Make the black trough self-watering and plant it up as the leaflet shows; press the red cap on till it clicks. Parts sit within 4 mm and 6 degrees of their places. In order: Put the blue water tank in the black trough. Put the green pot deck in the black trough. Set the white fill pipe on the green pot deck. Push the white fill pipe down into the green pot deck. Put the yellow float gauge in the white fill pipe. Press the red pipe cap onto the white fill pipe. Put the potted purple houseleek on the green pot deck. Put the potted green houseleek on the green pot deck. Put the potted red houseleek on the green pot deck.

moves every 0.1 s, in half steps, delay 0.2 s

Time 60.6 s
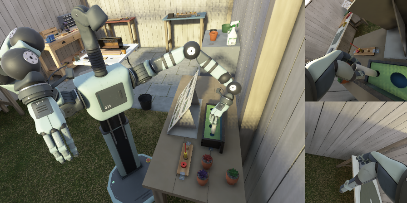C537 R440572316500600499554499416081t513490603i518589604m503590605r489590602e373544369 L566667415498600498582503557017t513476604i517447605m503446605r489452602e539580458

L494510503
L494514501
L494512501498500500500
L496506501
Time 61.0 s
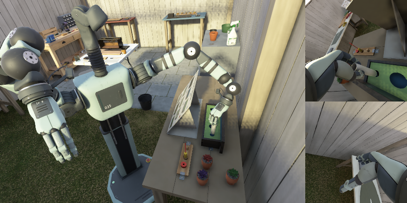C537 R439572316500600499554499416081t513490603i518589604m503590605r489590602e373544369 L565668415498600498582503557016t513475604i518447605m503446605r489452602e540581458

hold
L496498501500500500500
hold
hold
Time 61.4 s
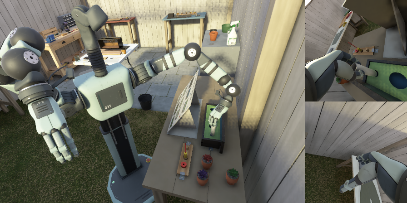C537 R440572316500600499554499416081t513490603i518589604m503590605r489590602e373544369 L565670415498600498582503557016t513475604i518447605m503446605r489452602e540582458

hold
L497500504
L497502504
L497506504t501485495
L496508502
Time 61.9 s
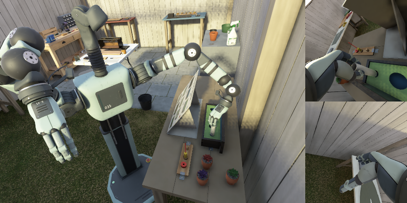C537 R440572316500600499554499416081t513490603i518589604m503590605r489590602e373544369 L565670415498600498582503557016t513475604i518447605m503446605r489452602e540582458

L496510501
L496510501
L496512502t501483494i499511496m501506498
L499516504t502481493i499513495
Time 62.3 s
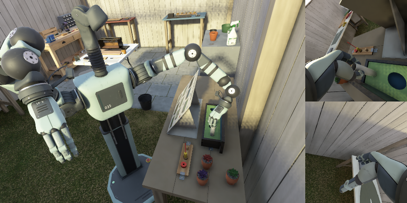C537 R439572316500600499554499416081t513490603i518589604m503590605r489590602e373544369 L565672415498600497582503557016t512475604i518447605m503446604r489452602e540583458

Lt502478492i499514495m501507498
Lt503477492i499514495m501508498
L499512504
hold
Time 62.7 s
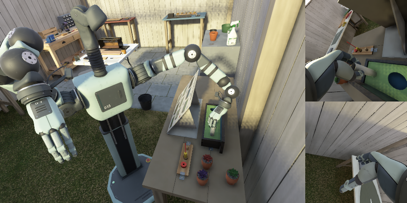C537 R439572316501600499554499416081t513490603i518589604m503590605r489590602e373544369 L565673415498600497582503557015t512475604i518448605m503446604r489452602e541584458

hold
hold
L499504504t503479492i498514495
L498500502500500500500
L496500501
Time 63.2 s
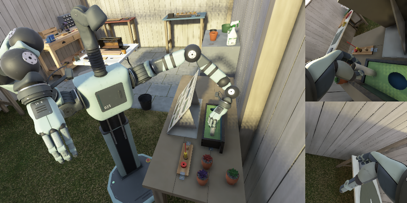C537 R439572316500600499554499416081t513490603i518589604m503590605r489590602e373544369 L565673415498600497582503557015t512475604i519448605m503446605r489452602e541584458

hold
Lt502480493m500507497
Lt502481493i499513495
hold
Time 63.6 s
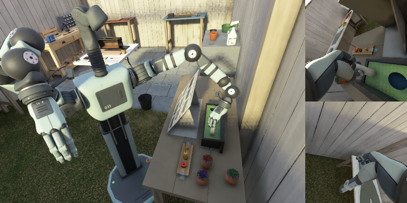C537 R440572316500600499554499416081t513490603i518589604m503590605r489590602e373544369 L565672415498600497582503557015t512475604i518447605m503446605r489452602e540583458

Lt503482494
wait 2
L496498502t501490497i499506498m501503499
Lt499500500i500500501m500500501
Lt500501500i500499500m500499500r500499500
L496494501
L498482500t500500499i500499499m500499499r500498500
L498470500t500501500r500498500
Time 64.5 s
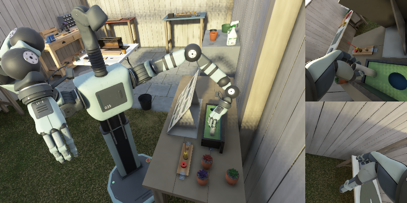C537 R439572316500600499554499416081t513490603i518589604m503590605r489590602e373544369 L565672415498600497582503557019t512477604i519446606m503445605r489452602e540583458

L496460501t500505500i500495500m500495500r500494500
L496456502t500508500i500492500m500491500r500488500
L502468512504500498500i499492500m500493500r500488500
L505482522505500495500r500491500
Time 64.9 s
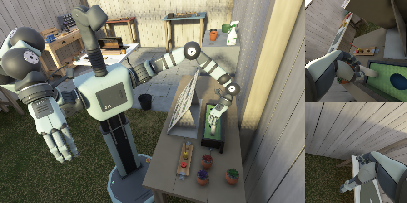C537 R440572316500600499554499416081t513490603i518589604m503590605r489590602e373544369 L565666415498600497582503557025t512480604i519443605m503442605r489447602e539578459

L504492518
L501496506502500500500m501500500
hold
hold
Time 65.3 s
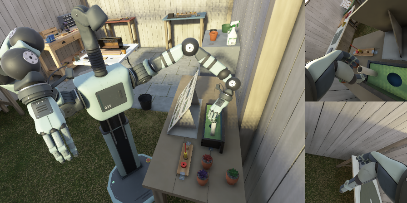C537 R439572316500600499554499416081t513490603i518589604m503590605r489590602e373544369 L566662418500600499582500557036t512485604i518437605m503436605r489437602e538576460

hold
Lt501499501
Lt513494501i500490500m500496501r500499500
Lt535477494i502472497m499480503r500490501
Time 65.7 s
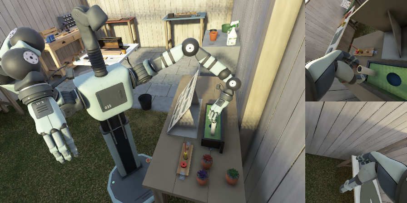C537 R440572316500600499554499416081t513490603i518589604m503590605r489590602e373544369 L566662418499600500582500557037t512486604i518436605m504436605r489436602e538576460

Lt543459481i503454485m500460498r499476500
Lt530447467i504459480m500448485r497453487
Lt501447462i502477485m501461482r497458483
Lt490466475i501490492m500477484r498475486
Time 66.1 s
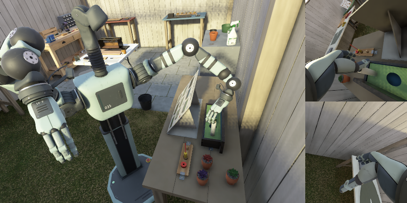C537 R440572316500600499554499416081t513490603i518589604m503590605r489590602e373544369 L566662418500600500582500557041t559448588i521393593m503396604r488409602e538576460

Lt492486489i501494494m500494495r499491493
Lt497498499i500514509m500507506r499496496
Lt499509510i497557513m500544518r501520511
Lt493518517i495579485m501581497r504565509
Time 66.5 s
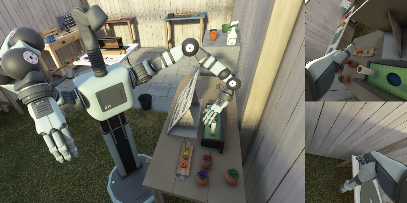C537 R439572316500600499554499416081t513490603i518589604m503590605r489590602e373544369 L566662418500600500582500557024t551416564i522382585m504375590r486383587e538576460

Lt483525518i496561457m501577462r506583477
Lt480521512i498526460m499544451r504558453
Lt486512506m500511468r502521455
Lt494505501i500500495
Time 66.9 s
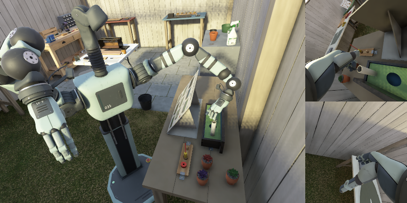C537 R440572316500600499554499416081t513490603i518589604m503590605r489590602e373544369 L566662418499600500582500557000t539436582i517465566m504463577r491461583e538576460

Lt498503500i500499496m500500494
L496500501t499502500
L498510500
L498522500t500501500
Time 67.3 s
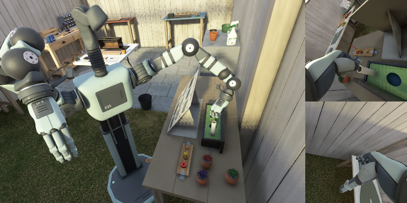C537 R439572316500600499554499416081t513490603i518589604m503590605r489590602e373544369 L566662418499600500582500557000t529444585i517465554m504467556r491469550e538576460

L498530502e508520499
L498534502
L498530500
L498524500
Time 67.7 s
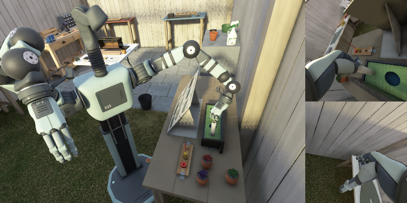C537 R440572316500600499554499416081t513490603i518589604m503590605r489590602e373544369 L566668418499600500582500557000t529445585i517465553m504467554r491469549e539579459

L498516500
L496510501
L496508502
L497510504
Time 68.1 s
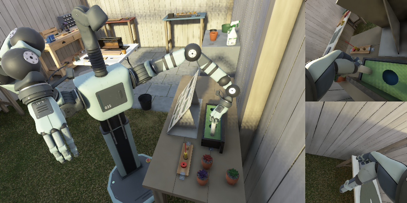C537 R440572316500600499554499416081t513490603i518589604m503590605r489590602e373544369 L567673418500600500582500557000t529446585i517465553m504467554r491469549e540583458

L497514506m501499501
L499518506
L499524506
L499530506
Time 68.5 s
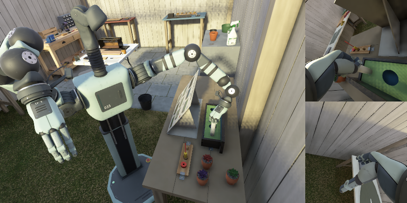C537 R439572316501600499554499416081t513490603i518589604m503590605r489590602e373544369 L566674418500600499582501557000t529446585i517465553m505466552r491469549e541584458

L501532506m500500503
L499530504
L497528504m499500504
L497528504
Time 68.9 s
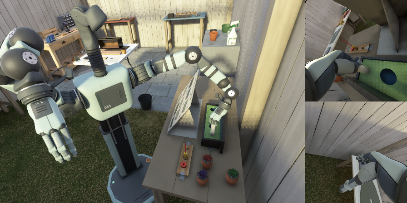C537 R439572316500600499554499416081t513490603i518589604m503590605r489590602e373544369 L567678418500600499582501557000t529446585i517465553m505466551r491469549e542587458

L499528504m499500505
L499530504m500500505
L497530504
L497528504m500499506
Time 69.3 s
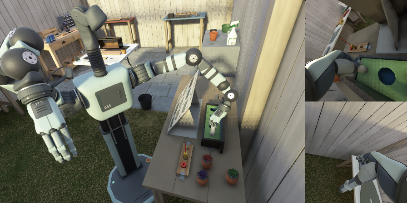C537 R439572316500600499554499416081t513490603i518589604m503590605r489590602e373544369 L567682418500600499582501557000t529446585i517465553m504467551r491469549e542590457

L497526504
L499526506
Lm500499507
hold
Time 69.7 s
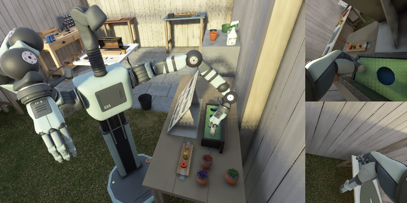C537 R439572316501600499554499416081t513490603i518589604m503590605r489590602e373544369 L566684418500600499582501557000t529446585i517465553m504467551r491469549e543591456

L499518506
R506500501 L499510506m500499508
L497498506m500499508
L495488505m500499508
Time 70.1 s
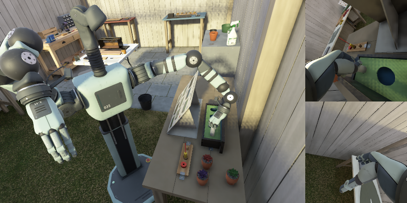C537 R439572316501600499554499416081t513490603i518589604m503590605r489590602e373544369 L566684418500600499582501557000t529446585i517465553m504467551r491469549e543592457

L494476503m500498506
L496462501m500499504
L494450501m500500497
L494444501m500500495
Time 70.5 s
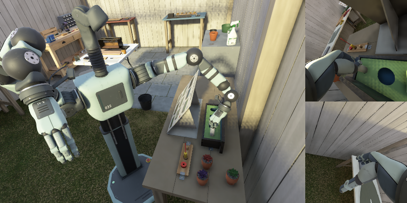C537 R440572316500600499554499416081t513490603i518589604m503590605r489590602e373544369 L567679418500600500582500557000t529446585i517465553m504465560r491469549e541587457

L496456502m500500495
L498472502m500501497
L500486500
L498496500
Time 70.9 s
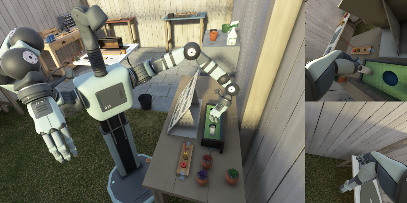C537 R439572316500600499554499416081t513490603i518589604m503590605r489590602e373544369 L566670419500600500582500557000t529446585i517465553m504465555r491469549e540581459

hold
hold
hold
Lt500501501i500502503
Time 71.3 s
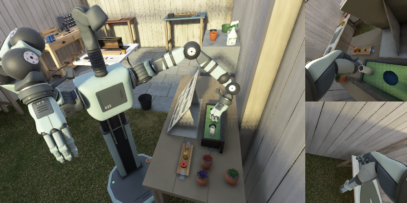C537 R440572316500600499554499416081t513490603i518589604m503590605r489590602e373544369 L566669419499600500582500557000t529446585i517465553m504466554r491469549e539580459

Lt499510510i500504522m500500501
Lt497533520i500489544m501499504r500499502
Lt489552517i499457547m501498506r500499504
Lt489550508i496445529m501499505r500498505
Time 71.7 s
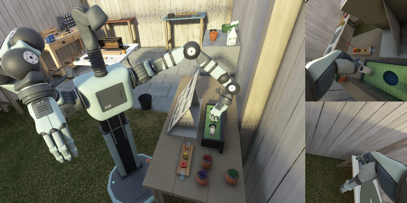C537 R439572316500600499554499416081t513490603i518589604m503590605r489590602e373544369 L566669419500600500582500557000t529452592i517470566m504466555r491469549e539580459

Lt488534499i496459506m500498504
Lt491518497i496480497m500498503r500499502
hold
hold
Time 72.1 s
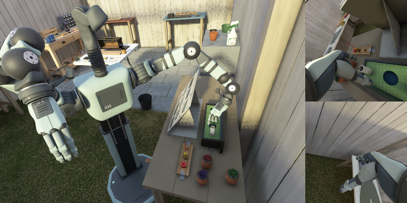C537 R440572316500600499554499416081t513490603i518589604m503590605r489590602e373544369 L566669419500600500582500557055t515507604i513416605m505464561r491467555e539580459

Li500497499
hold
L492496497t500493501i500504501
L478492487500502498500t500489501i500508501
L460490475500504498500t500487501i500511501
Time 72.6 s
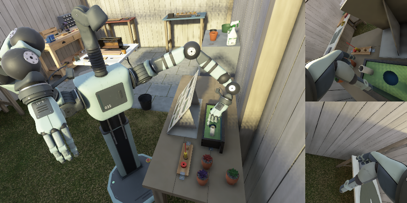C537 R440572316500600499554499416081t513490603i518589604m503590605r489590602e373544369 L566669419500600500582500557061t513511603i512412604m505463562r491467555e539580459

L443486463500504500500t500488500i500510500
L429482453500506500500t500489500i500510500
L420478444500508500500t500489500i500510500e476464473
L414478443500508500500t500489500i500511500
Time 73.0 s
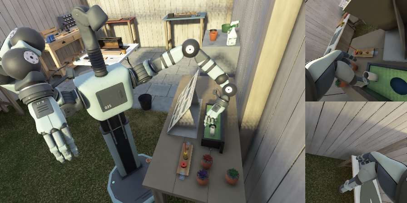C537 R440572316500600499554499416081t513490603i518589604m503590605r489590602e373544369 L557667412500600500584500555038t513495604i513425605m505463562r491467555e535573453

L414478445500506500500t500489500i500511500
L416478442498506500500t500491500i500511500
L416480442498506500500t500496500i500505500
L418486446500506500500t500498500i500504500
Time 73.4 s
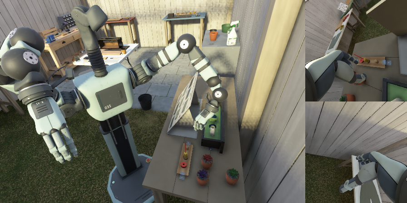C537 R439572316500600499554499416081t513490603i518589604m503590605r489590602e373544369 L539663399501600500587499550019t513482605i513438605m505463562r491466555e529565447

L431502452500506500500i500503499
L449518464500506500500t500491498i501511497m500500499r500500499
L474528483t500498500i500501500m500501500r500500501
L492526497t501494498i501504499r500499500
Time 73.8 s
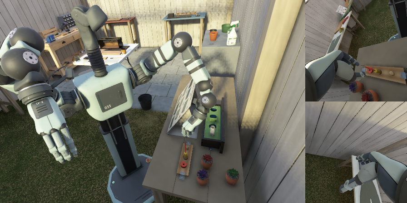C537 R439572316500600499554499416081t513490603i518589604m503590605r489590602e373544369 L525661389501600500589499546013t513479605i513444605m505463562r491466555e525563441

Lt500503501i500496502m500500501r500500501
hold
hold
hold
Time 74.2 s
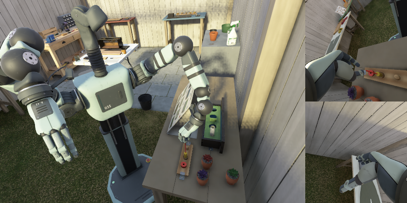C537 R440572316500600499554499416081t513490603i518589604m503590605r489590602e373544369 L522666386501600500589499545007t513475604i513447605m506464562r491466555e526565437

hold
L498500500
hold
hold
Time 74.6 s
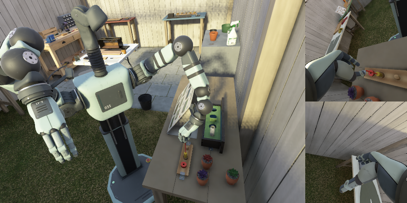C537 R439572316500600499554499416081t513490603i518589604m503590605r489590602e373544369 L521666386501600500589499545010t513477605i513445606m506463563r491466556e526566437

L499500504
hold
hold
hold
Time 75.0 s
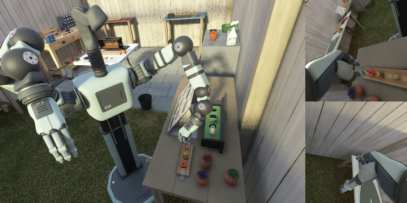C537 R439572316500600499554499416081t513490603i518589604m503590605r489590602e373544369 L521666386501600500589499545010t513477605i513445606m506463563r491466556e526566437

L500510502
L500520502
L498528502498498502500
L498532502
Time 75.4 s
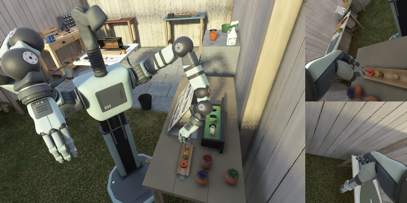C537 R439572316500600499554499416081t513490603i518589604m503590605r489590602e373544369 L522668387501600500589499545010t513477605i513445606m506463563r491466556e526566436

L498530502
L498522502
L498510502
L498502502
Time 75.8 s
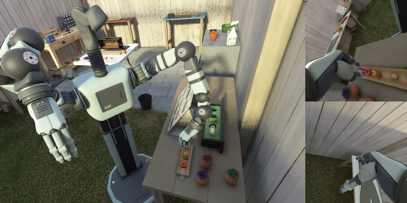C537 R439572316500600499554499416081t513490603i518589604m503590605r489590602e373544369 L522675387500600500589501546010t513477605i513445606m506463563r491466556e528572434

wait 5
L498498500
hold
L498498500
hold
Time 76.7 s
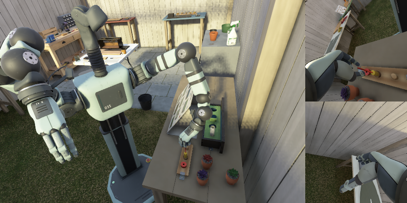C537 R439572316500600499554499416081t513490603i518589604m503590605r489590602e373544369 L522676387500600500589500546010t513477605i513445606m506463563r491466556e529572434

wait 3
Lt500495500i500506500
Lt500494500i500507500
Lt500494500i501508500
Lt500495500i501508499
Lt500495500i501507499
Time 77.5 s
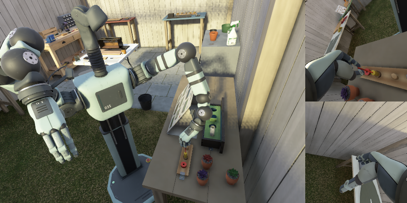C537 R439572316500600499554499416081t513490603i518589604m503590605r489590602e373544369 L522676386500600500589500546003t513473605i513450606m506463563r491466556e529572434

Lt500495500
Lt500497499
Lt500494497i501507497m500500498r500500498
Lt501491496i502510496m500500497
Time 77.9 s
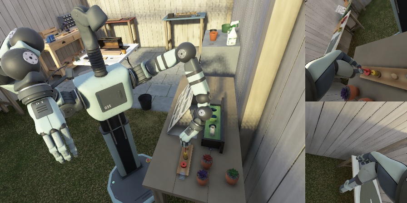C537 R439572316500600499554499416081t513490603i518589604m503590605r489590602e373544369 L522675386500600500589500546000t513469605i514455606m506463563r491466556e529572434

Lr500500497
Lt501490497m500500497
L498496500t501495499i500504499m500500497r500500498
L498490500r500500498
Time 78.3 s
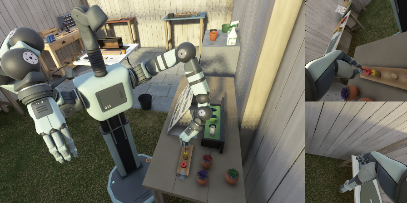C537 R439572316500600499554499416081t513490603i518589604m503590605r489590602e373544369 L522676386500600500589500546000t513468604i515457605m506463560r491466553e529572434

L498486502m500500498r500499498
L498484502
L498482502
L498480502
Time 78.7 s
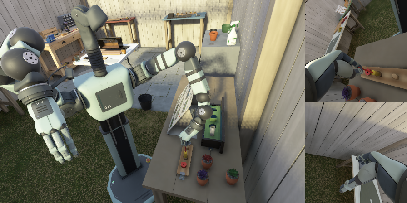C537 R439572316500600499554499416081t513490603i518589604m503590605r489590602e373544369 L522674386500600499589500546000t513469604i514456606m506463557r491466551e528571434

L498476502
L501470504
L513462510500496500500
L531456522500492500500
